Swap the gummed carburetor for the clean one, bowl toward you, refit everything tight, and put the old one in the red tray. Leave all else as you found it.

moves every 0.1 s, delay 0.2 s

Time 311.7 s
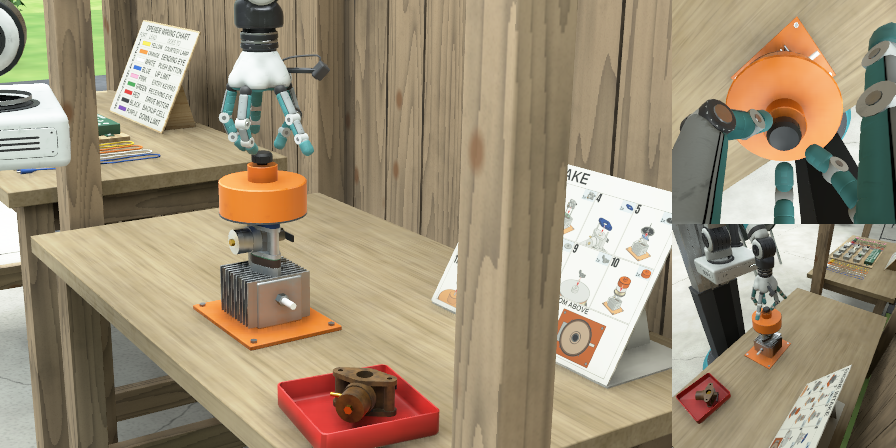C516 R468588668500600499412500453046t500468647i601467639m518525646r482525646l397466638e393460651

R485459495t500489500i507497493m507509500r493509500l493498494
R482466494i506498495r495507500l494498495
R482473494i505498495l493498494
R483479495m501502500l496499496
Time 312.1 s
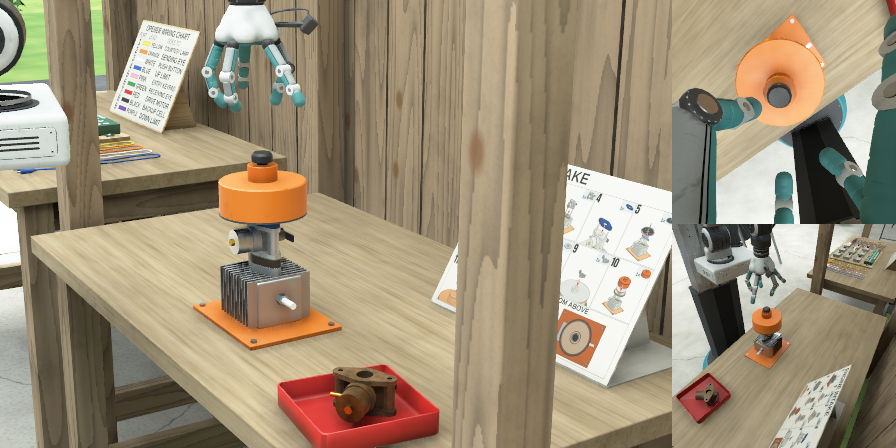C516 R462570667501600499412500453073t500454647i609465633m526536647r474536647l393465634e378456647

R486485496l497499497
R492492497i501500499
Rl496499496
R500500499
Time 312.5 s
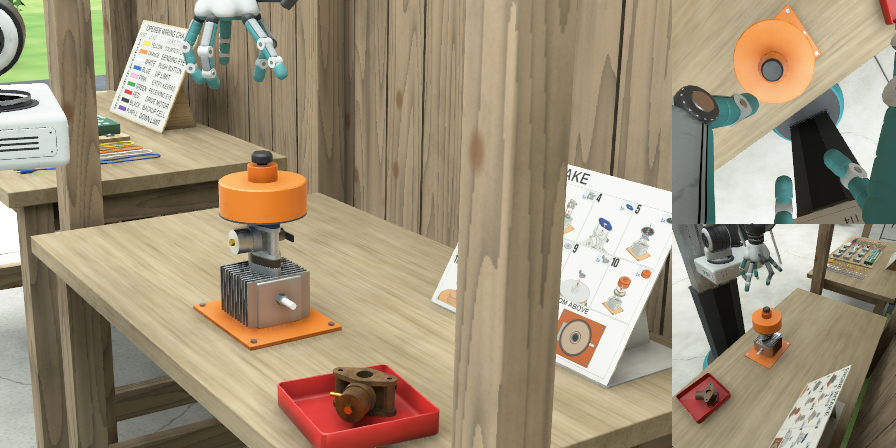C516 R455562666501600499412500453079t500452647i612463629m528538646r472538647l390464632e366456644

Rl497499497
Rl497499497
hold
hold
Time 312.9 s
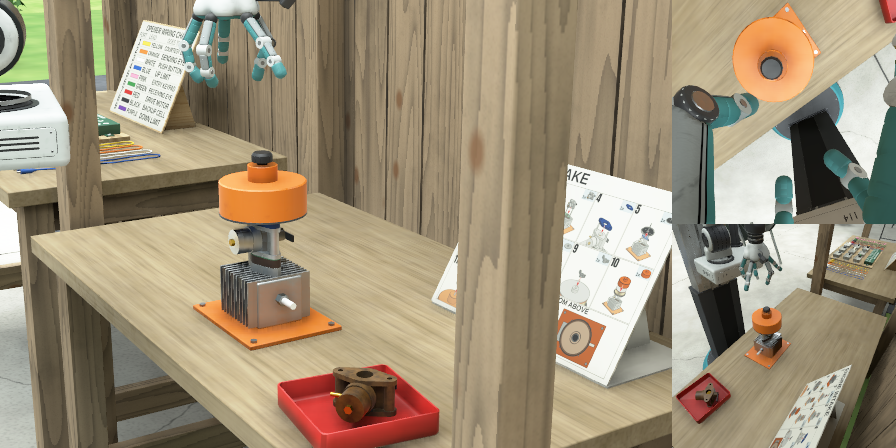C516 R456562666500600499412500453079t500452647i612463629m528538646r472538647l389464631e366456644

hold
hold
hold
hold
